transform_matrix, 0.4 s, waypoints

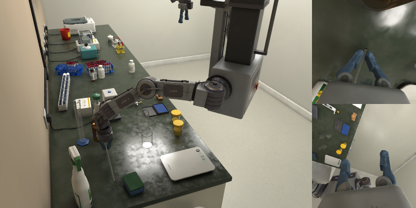R 406 -308 524, 0 0 -100, 0 -100 0, 72. L 495 365 39, 0 0 -100, -69 -72 0, 4. Camera -219 1148 892, 42 -75 -51, -87 -49 0
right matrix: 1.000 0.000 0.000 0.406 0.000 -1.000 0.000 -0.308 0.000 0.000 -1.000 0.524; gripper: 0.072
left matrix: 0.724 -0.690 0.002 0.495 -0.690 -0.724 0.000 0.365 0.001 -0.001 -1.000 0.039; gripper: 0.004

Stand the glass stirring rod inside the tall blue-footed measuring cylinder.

right matrix: 1.000 0.000 0.000 0.407 0.000 -1.000 0.000 -0.308 0.000 0.000 -1.000 0.524
left matrix: 0.753 -0.653 0.079 0.500 -0.649 -0.757 -0.070 0.365 0.106 0.001 -0.994 0.108; gripper: 0.000
